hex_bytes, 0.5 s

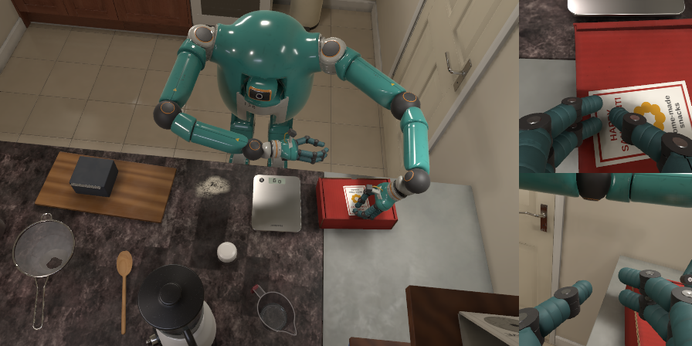R 258 1153 822, 99 10 12, 14 -24 -96, 24, tips 0 -21 146, 12 20 147, -12 20 147. L 377 1217 633, -49 87 7, 12 -1 99, 5, tips 0 12 145, 12 -11 146, -12 -10 146. Base. Camera 1317, 4 85 53, 100 -4 0

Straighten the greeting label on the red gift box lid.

800800800800800800CF18008008008008008008008008008707C68CE800800800F2D800800800800800800800800800800800800
